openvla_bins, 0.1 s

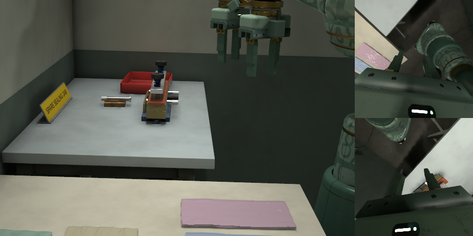R 130 -157 1391, -3 96 28, -61 20 -76, 52. L 187 -107 1215, -3 96 28, 82 -14 56, 52. Base. Camera 1202, 3 -96 -27

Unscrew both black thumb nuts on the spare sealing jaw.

128 128 128 128 128 128 121 128 128 128 128 128 128 120 136 123 125
